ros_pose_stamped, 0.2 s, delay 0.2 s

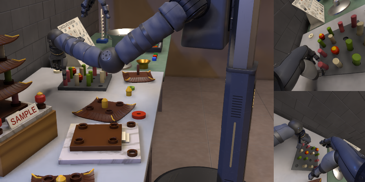R 500 96 337, 0 0 -100, 100 0 0, 96, tips 15 -12 123, 21 106 124, 4 106 125, -13 107 122, -28 104 102. L 649 138 64, -5 -4 -100, -60 80 0, 12, tips 15 -27 124, 15 -65 126, 6 -44 75, -10 -40 66, -21 -39 60. Base. Camera -232 1452 540, 35 -87 -34, -93 -37 0
right_pose: {position: {x: 0.4997, y: 0.0958, z: 0.3368}, orientation: {x: -0.707, y: -0.707, z: 0.000, w: 0.000}}
right_gripper: {position: 0.0960}
right_thumb: {thumb_x: 0.0149, thumb_y: -0.0120, thumb_z: 0.1231}
right_index: {index_x: 0.0211, index_y: 0.1056, index_z: 0.1242}
right_middle: {middle_x: 0.0040, middle_y: 0.1063, middle_z: 0.1253}
right_ring: {ring_x: -0.0125, ring_y: 0.1067, ring_z: 0.1216}
right_little: {little_x: -0.0281, little_y: 0.1044, little_z: 0.1022}
left_pose: {position: {x: 0.6486, y: 0.1383, z: 0.0640}, orientation: {x: 0.315, y: -0.949, z: 0.012, w: 0.030}}
left_gripper: {position: 0.0121}
left_thumb: {thumb_x: 0.0154, thumb_y: -0.0270, thumb_z: 0.1244}
left_index: {index_x: 0.0153, index_y: -0.0647, index_z: 0.1257}
left_middle: {middle_x: 0.0062, middle_y: -0.0435, middle_z: 0.0746}
left_ring: {ring_x: -0.0096, ring_y: -0.0399, ring_z: 0.0662}
left_little: {little_x: -0.0214, little_y: -0.0394, little_z: 0.0598}
base: {forward: 0.0000, left: 0.0000, turn_left: 0.000}

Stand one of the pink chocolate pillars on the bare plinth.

right_pose: {position: {x: 0.4996, y: 0.0960, z: 0.3368}, orientation: {x: -0.707, y: -0.707, z: 0.000, w: 0.000}}
left_pose: {position: {x: 0.6487, y: 0.1384, z: 0.0641}, orientation: {x: 0.315, y: -0.949, z: 0.011, w: 0.030}}
left_gripper: {position: 0.0000}
left_thumb: {thumb_x: 0.0154, thumb_y: -0.0321, thumb_z: 0.1244}
left_index: {index_x: 0.0164, index_y: -0.0574, index_z: 0.1258}
left_middle: {middle_x: 0.0062, middle_y: -0.0436, middle_z: 0.0750}
left_ring: {ring_x: -0.0097, ring_y: -0.0399, ring_z: 0.0654}
left_little: {little_x: -0.0212, little_y: -0.0395, little_z: 0.0598}
base: {forward: -0.0002, left: 0.0000, turn_left: 0.000}
